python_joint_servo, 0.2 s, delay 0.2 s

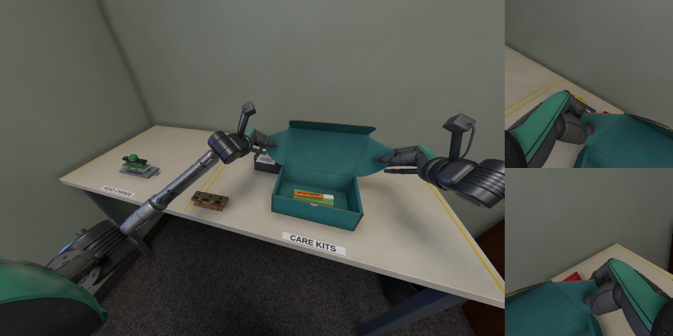R joints 73 62 -70 109 30 -40 125, 644 -178 995, 50 69 -51, 81 -59 -1, 0, tips 15 37 123, 20 49 124, 3 52 126, -13 57 122, -27 49 110. L joints 42 38 -30 110 22 -56 102, 641 135 1000, 53 -69 -50, -80 -61 0, 0, tips 14 -40 124, 17 -51 125, 4 -55 125, -12 -59 121, -28 -50 109. Torso joints 225. Base. Head 19 30. Camera 150 29 1288, 74 28 -62, 32 -95 -5
right.servo_j([1.280, 1.085, -1.227, 1.894, 0.527, -0.695, 2.189])
right.gripper.move(0.000)
right.move_thumb(0.015, 0.037, 0.123)
right.move_index(0.020, 0.049, 0.124)
right.move_middle(0.003, 0.052, 0.126)
right.move_ring(-0.013, 0.057, 0.122)
right.move_little(-0.027, 0.049, 0.110)
left.servo_j([0.734, 0.670, -0.527, 1.926, 0.377, -0.985, 1.787])
left.gripper.move(0.000)
left.move_thumb(0.014, -0.040, 0.124)
left.move_index(0.017, -0.051, 0.125)
left.move_middle(0.004, -0.055, 0.125)
left.move_ring(-0.012, -0.059, 0.121)
left.move_little(-0.028, -0.050, 0.109)
torso.move(0.225)
base.move(0.000, 0.000, 0.000)
head.move(0.329, 0.526)

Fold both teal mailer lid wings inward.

right.servo_j([1.228, 0.890, -1.232, 2.057, 0.133, -1.379, 2.628])
right.move_thumb(0.018, 0.061, 0.113)
right.move_index(0.020, 0.039, 0.119)
right.move_middle(0.005, 0.041, 0.120)
right.move_ring(-0.012, 0.053, 0.120)
right.move_little(-0.027, 0.048, 0.110)
left.servo_j([0.717, 0.424, -0.668, 2.024, -0.245, -1.473, 2.162])
left.move_thumb(0.019, -0.066, 0.112)
left.move_index(0.020, -0.036, 0.118)
left.move_middle(0.004, -0.046, 0.121)
left.move_ring(-0.013, -0.057, 0.120)
